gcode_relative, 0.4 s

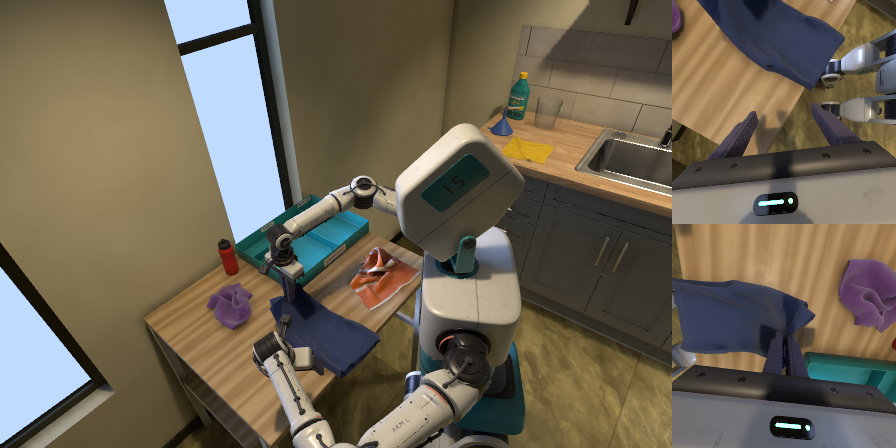R 568 -102 127, 3 -1 -100, 87 -49 4, 7. L 451 163 131, -5 -37 -93, -98 -17 12, 100. Base. Camera 156 739 1132, 21 -76 -62, -97 -21 -7

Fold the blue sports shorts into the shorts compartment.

T1 G91 G1 X-0.8 Y0.6 Z0.9 A-0.2 B0.1 C0.0 S5.0
